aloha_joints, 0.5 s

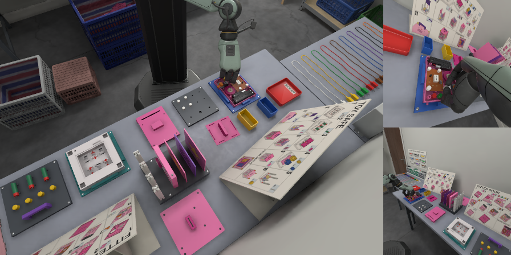R joints -53 -7 94 -32 -68 64, 399 277 42, 0 1 -100, 100 -6 0, 0, tips 22 43 129, 25 67 131, 8 54 76, -14 51 67. Torso joints 819. Base. Camera 988 53 770, -45 5 -89, 9 100 1
[-0.930, -0.121, 1.645, -0.564, -1.188, 1.114, 0.00, 0.022, 0.043, 0.129, 0.025, 0.067, 0.131, 0.008, 0.054, 0.076, -0.014, 0.051, 0.067, 0.819, 0.000, 0.000, 0.000]

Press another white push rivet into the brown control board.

[-0.923, -0.122, 1.614, -0.560, -1.140, 1.147, 0.00, 0.023, 0.050, 0.126, 0.026, 0.061, 0.128, 0.008, 0.053, 0.077, -0.013, 0.051, 0.067, 0.819, 0.000, 0.000, 0.000]
